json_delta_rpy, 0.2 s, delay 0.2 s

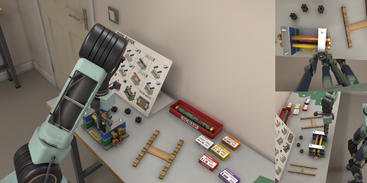R 395 158 124, 0 0 -100, 19 -98 0, 30. Base. Camera -139 -493 974, 59 51 -63, 66 -75 0

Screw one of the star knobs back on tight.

{"arm": {"rotation": {"roll": -0.4, "pitch": 0.3, "yaw": -25.2}, "grip": 0.15}}
